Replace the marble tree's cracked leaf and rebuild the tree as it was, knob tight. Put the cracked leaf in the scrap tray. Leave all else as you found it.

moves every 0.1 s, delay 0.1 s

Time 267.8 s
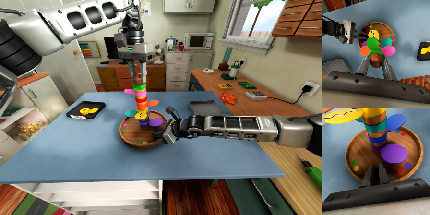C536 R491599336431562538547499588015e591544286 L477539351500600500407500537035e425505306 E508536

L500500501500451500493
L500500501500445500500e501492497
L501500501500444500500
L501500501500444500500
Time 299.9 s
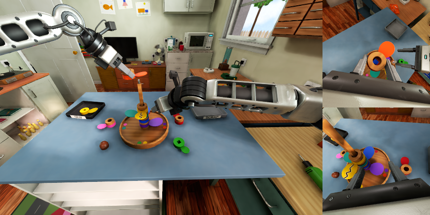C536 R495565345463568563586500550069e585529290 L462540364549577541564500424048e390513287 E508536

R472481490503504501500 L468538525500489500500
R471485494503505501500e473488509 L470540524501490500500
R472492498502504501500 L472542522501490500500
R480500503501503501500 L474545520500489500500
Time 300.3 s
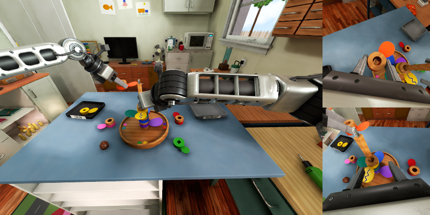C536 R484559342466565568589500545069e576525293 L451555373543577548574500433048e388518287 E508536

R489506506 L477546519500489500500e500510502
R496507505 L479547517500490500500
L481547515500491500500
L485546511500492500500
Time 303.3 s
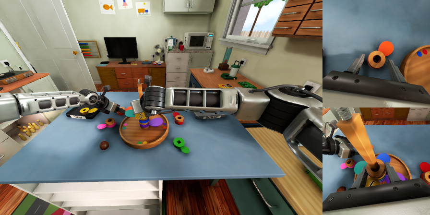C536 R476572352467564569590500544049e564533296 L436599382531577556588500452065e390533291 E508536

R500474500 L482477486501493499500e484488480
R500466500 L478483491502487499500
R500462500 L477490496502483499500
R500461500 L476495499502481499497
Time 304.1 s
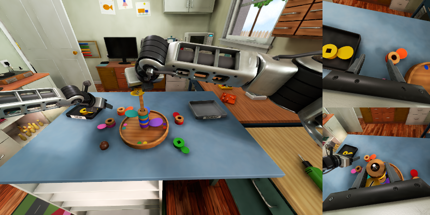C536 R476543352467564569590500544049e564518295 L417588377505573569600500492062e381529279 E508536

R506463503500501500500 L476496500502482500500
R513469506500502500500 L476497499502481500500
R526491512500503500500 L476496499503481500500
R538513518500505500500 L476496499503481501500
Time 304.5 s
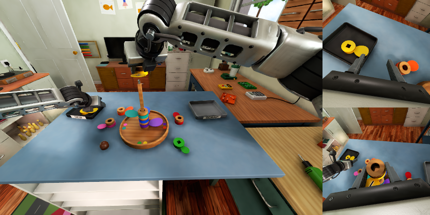C536 R480528354468564570591500542049e564511293 L406587377486570570598500520062e380530278 E508536

R544526520500506500500 L475497499502481501500
R544528520500506500500 L476497498502482501497e503497504
R543528519500506500500 L476496498502482501497
R543528519500506500500 L476497499502482502500
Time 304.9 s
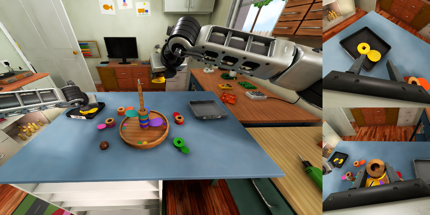C536 R499539362474564572594500534049e576516292 L396585376466567566589500546059e381529279 E508536

R543528520500506500500 L476503501502483502500
R544528520500505500500 L476509504502486501500
R544528520500505500500e520514492 L482511506501492501500
R544528519500506500500e519512491 L490510506500497501500
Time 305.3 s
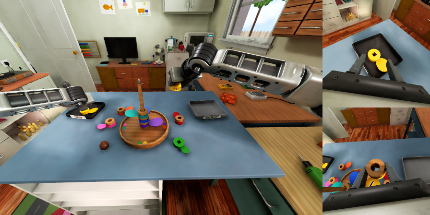C536 R518551370480564574597500526049e586524289 L385587377451565558576500565059e383530282 E508536

R543527519500506500500 L496507503
R543527519500506500500
R544528519500506500500 L500501500
R544527519501506500500
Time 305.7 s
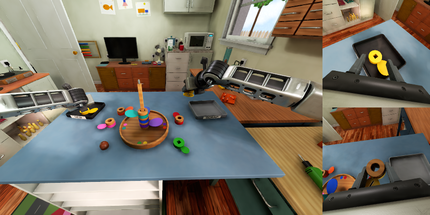C536 R537563379487565575598500518049e593530285 L384589378449564558575500566059e384531284 E508536

R543527519501506500500
R543527519500506500500
R543527519500506500500
R542528518500505500500
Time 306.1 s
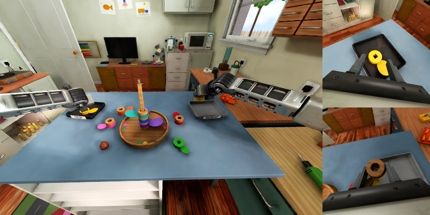C536 R556575387493564576600500509049e596537283 L384590378449564558575500566059e384531284 E508536

R535530515500504499500
R525530512500504499500
R514525507
R506517502e497505501
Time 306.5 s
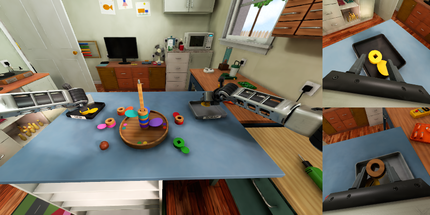C536 R570588393498564576600500503049e595543283 L384590378449564558575500566059e384531284 E508536

R501508500e499499501
R499502500
hold
hold
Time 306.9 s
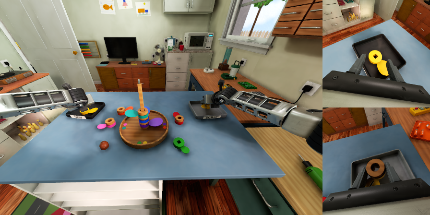C536 R570591393498564577600499503049e594544284 L384589378449564558575500566059e384531284 E508536

hold
R500505500 L497504503
R501511499 L494509506500500500497
R501518499 L491516510
R501521499 L489519513
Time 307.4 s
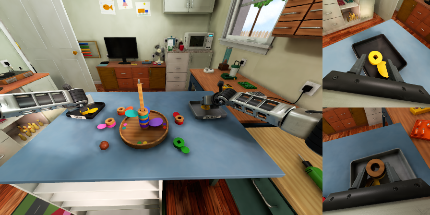C536 R570594393498564577600499502049e593545284 L382591380449564557575500566056e385532285 E508536

R501517500 L490517511
R501511500 L494512507
R500505500 L496508505
R500503500500501500516 L497507504
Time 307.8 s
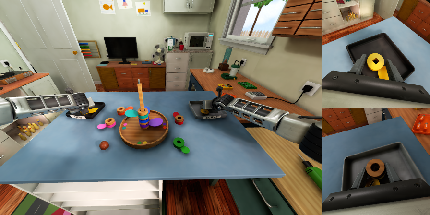C536 R571601393498564577600499503049e592548284 L379598384449564557575500566056e388535289 E508536

L498504502
R500501500500500501500
hold
R500500500500500500500 L500500500500500500487
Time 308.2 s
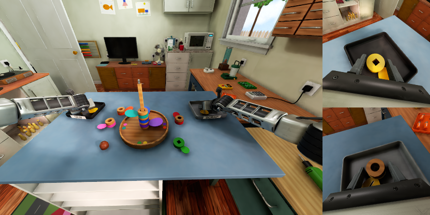C536 R571601393499564577600500502065e592549284 L378600385450564558575500566056e389536290 E508536

R500499500
R500498500
R500495500
R500492499 L500499500500500500492
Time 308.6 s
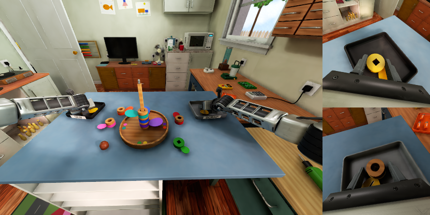C536 R571601393499564577600500502065e592549284 L378600385450564558575500566049e389536290 E508536

R500491499 L500494500
R500492500500499500500 L499486500
R500495500 L500475500e495487495
L502466500500501500500
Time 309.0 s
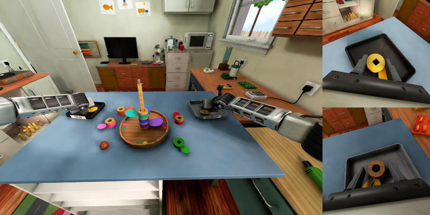C536 R571598393498564577600500503065e593547283 L378597385449564558575500566049e389535289 E508536

L509462498500504500500
L517463495500507500500
L528467493500512500500
L536472491500517500500
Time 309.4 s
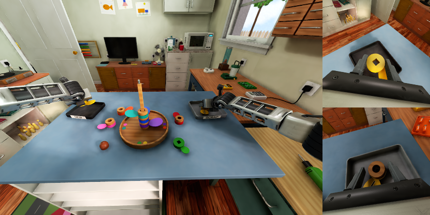C536 R571597393498564577600500503065e593547283 L383580384454564562580500560049e384528283 E508536

L540476489500518500500
L541476489500518499500
L541477489500518499500e494493489
L541476488500519500500e495492490
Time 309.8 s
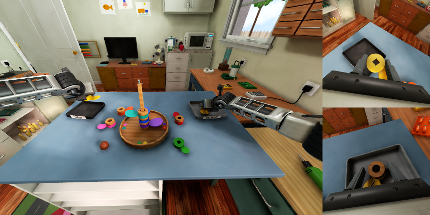C536 R571598393498564577600500503065e593547283 L398571379470564570592500539049e380527278 E508536

L541476488500519500500
L541476488500518500500
L541477488500518500500
L541477488500519500500
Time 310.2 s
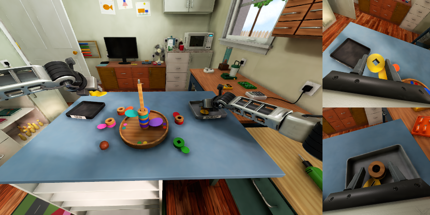C536 R571597393498564577600500503065e593547283 L416560374490564576599500512049e378524274 E508536

L541476487500519499500
L541476486500518499500
L541476486499518500500e504489504
L541476487500519500500
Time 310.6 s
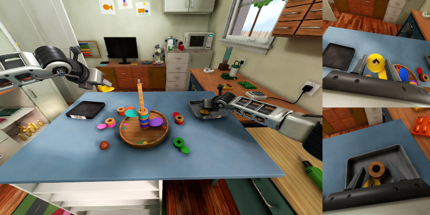C536 R571597393498564577600500503065e593547283 L434550368512564576599500485049e378522274 E508536

L541476487500519500500
L541477486500518500500
L541477485500518500500
L541476485500518499500
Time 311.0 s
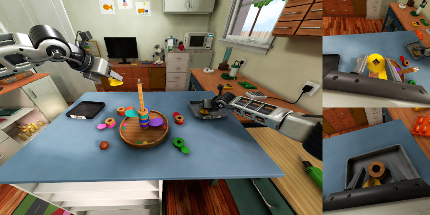C536 R571597393498564577600500503065e593547283 L452539362532564570591500458049e381517277 E508536

L540476485500518499500e511487511
L540478485500518500500e513486512
L537485486500517500500e512490512
L531495489500514500500
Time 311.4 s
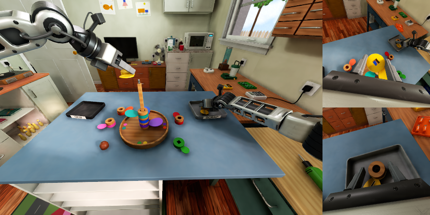C536 R571597393498564577600500503065e593547283 L469529355550564558576500435049e386512282 E508536

L518505493500509500500
L507511497
L501508499
hold
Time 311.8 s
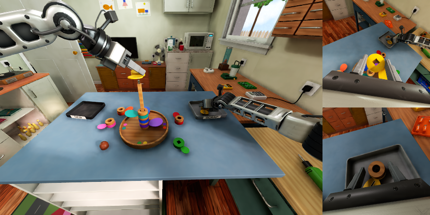C536 R571598393498564577600500503065e593547283 L478530352557564551566500425049e389512285 E508536

hold
hold
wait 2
R500500500500500500493 L500504500500501500500
L500509500
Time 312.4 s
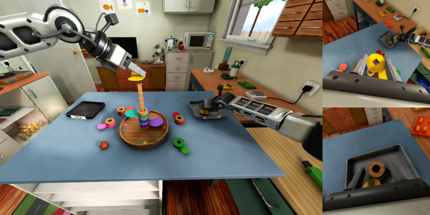C536 R571598393498564577600500503062e593547283 L478531352557564551566500425049e388512285 E508536

R500500501 L500511500
R501500501500500500481 L500511500
L500512500500501500500
L500512500
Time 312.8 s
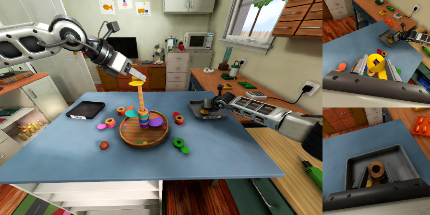C536 R571598393498564577600500503045e593547283 L478536352558564550565500424049e388514285 E508536

L500512500
R500499500500500500492 L500513500
R500493500 L499522500
R500486500 L500531501
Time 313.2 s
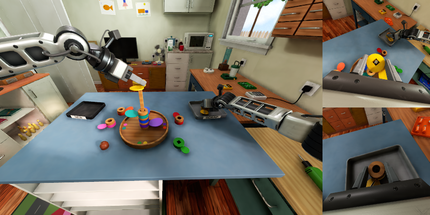C536 R571597393498564577600500503045e593547284 L478541352558564550565500424049e387516285 E508536

R499474500 L500531500
R497465499 L500533500e497508499
R491462496500499500500 L500535500e498509500
R483464492500498500500 L500534500e499509501
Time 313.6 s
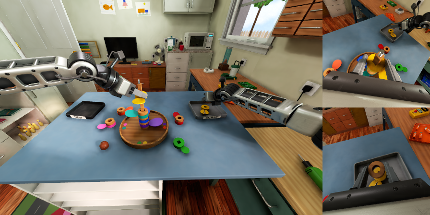C536 R570585392498564577600500503045e595542283 L478555352558564550565500424049e386520285 E508536

R473470489500497500500 L500533500
R466475486500495500500 L500529500
R463478484500495500500 L500522500
R463478483500495500500 L500514500
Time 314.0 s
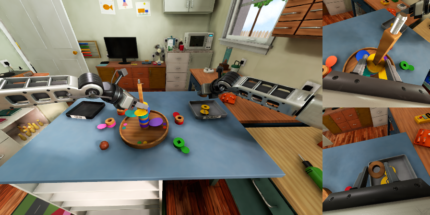C536 R558572387493564577600500509045e597536282 L478569352558564550565500424049e386524286 E508536

R462478483499495500500 L500507500
R462478484500495500500e494485504 L500503500500499500510
R462479484500495500500e492485505 L500501500499500500507
R462479484500495500500 Le500497500
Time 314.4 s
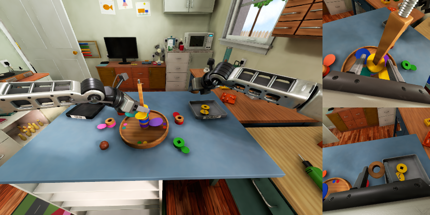C536 R539561379488564576599499517045e595529284 L478571352558564550565500424056e386526286 E508536

R463478484499495500500 L500498500500500500500
R462477483500494501500 L499497499
R462479483500494500500 L497495497
R463478484500495500500 L493488495
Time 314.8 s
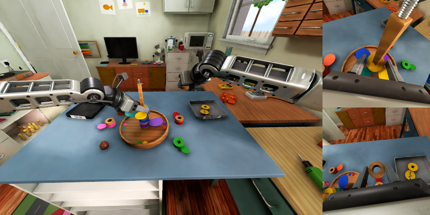C536 R525553373482564575597500524045e591525286 L478571351558565549565500424056e386525286 E508536

R462478484500495500500 L486481492
R462478484500495500500 L479477491500499500503
R463478483500495500500 L468485500499496501500
R463478483500495500500 L458497512497493503503
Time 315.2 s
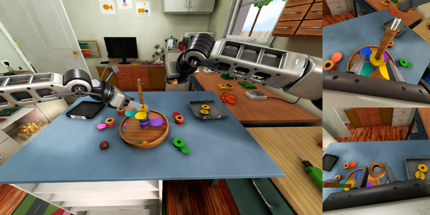C536 R508543366477564573595500531045e584520289 L471563349557564550566500425059e382524280 E508536

R463478484500495500500 L453509521496490504500
R463478484500495500500 L453517525496489503503
R463478484500495500500 L455523527496489503500
R462479484500495501500 L457526528496489504504e501501502
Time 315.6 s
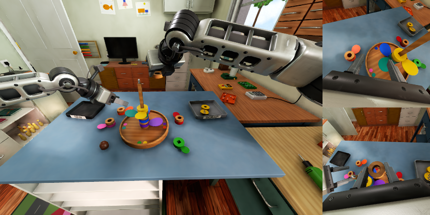C536 R492534359471564571593499538045e574514292 L451567358547570554576499435065e378526274 E508536

R464485484500495501500 L460530527496490504500e504499507
R467493485500495500500 L465533527496490503500e506503511
R479503490 L475537526497491502500e509507516
R491511496 L485536523498493502500e511507518
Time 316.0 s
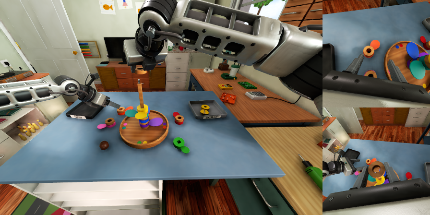C536 R477528352466564569590500544045e564510293 L435581370535575556585499447069e380527277 E508536

R499510500 L495527517e511505517
L501516511
L502507505500499500500
hold
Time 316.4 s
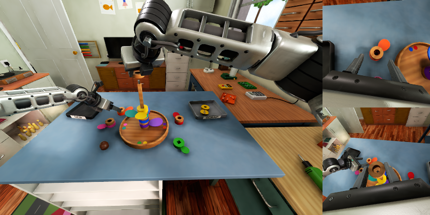C536 R476532352466564569590500544045e563511293 L432592376531577556587500451069e384530283 E508536

R500500500
hold
hold
R500504500 L502503503
R500509500 L503507506500500500494
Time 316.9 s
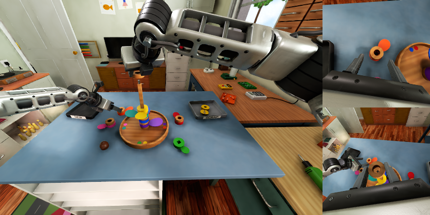C536 R476532352466564569590500544045e563511293 L433592377531577556588500452069e384530284 E508536

R500512501 L505514510
R500513501 L507519512
R500513500 L507519512
R500513500 L506515511
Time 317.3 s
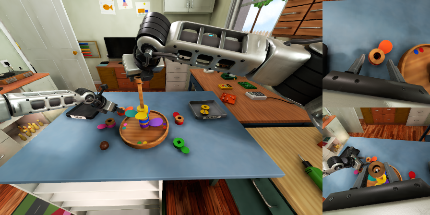C536 R476537352466564569590500544045e563514294 L435598381531577556588500452063e388532288 E508536

R500514500 L505511508
R500516500 L503508505
R500523500 L501504503
R500530500 L500501501500501500480
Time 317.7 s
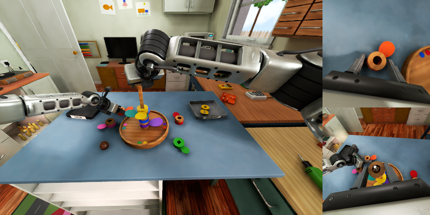C536 R476544352466564569590500544045e564517294 L437603384531577556588500452063e391535292 E508536

R500535500 L500500500
R500536500
R501536500
R500533500e500514501 L500499500
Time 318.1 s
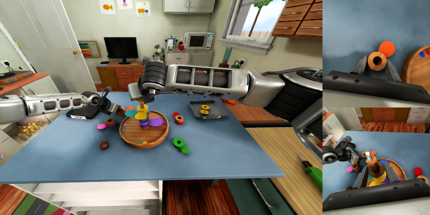C536 R476559352466564569590500544045e565525296 L437603384532577556587500451049e392535292 E508536

R500525500 L500494500500500500493
R500516500 L500487500
R500508499 L500475500500500500504
R500503500500500500516 L500467500
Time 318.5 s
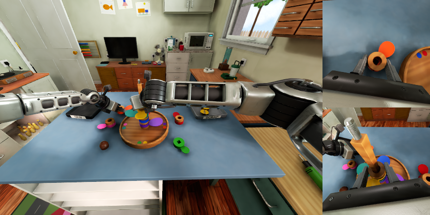C536 R476568352466564569590500544045e565529296 L437599384531577556587500451048e391534292 E508536

L502462499500501500500
R500500500 L505462496500502500500e496484495
L509462494500504500500
R501497499 L512463491500506500500
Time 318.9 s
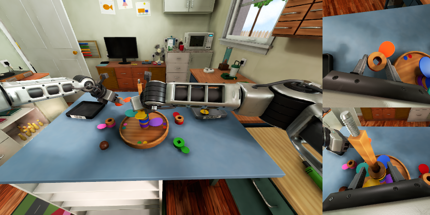C536 R476569352466564569590500545061e565530296 L439580383533577555586500448048e389526289 E508536

R502493497 L513464490500507500500
R504490493 L515465489500508500500
R507484489 L516466488500508500500
R511480486500499500500 L517466487500507500500
